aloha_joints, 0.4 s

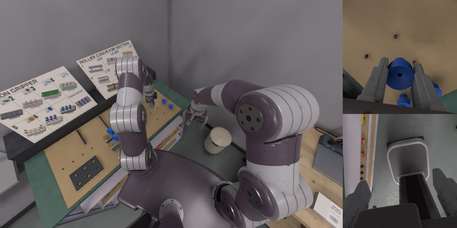R joints -38 15 17 105 0 43 38, 348 36 1062, 0 0 -100, 0 -100 0, 94. L joints 25 29 29 86 1 36 -92, 443 364 964, 1 0 -100, 92 40 0, 35. Torso joints 769. Base. Camera 8 29 1632, 51 21 -83, 38 -92 0
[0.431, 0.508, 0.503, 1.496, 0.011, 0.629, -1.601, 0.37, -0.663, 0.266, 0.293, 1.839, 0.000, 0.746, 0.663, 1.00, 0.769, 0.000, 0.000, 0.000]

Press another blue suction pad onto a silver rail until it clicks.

[0.574, 0.244, 0.560, 1.757, 0.003, 0.587, -1.738, 0.26, -0.663, 0.266, 0.293, 1.839, 0.000, 0.745, 0.663, 1.00, 0.769, 0.000, 0.000, 0.000]
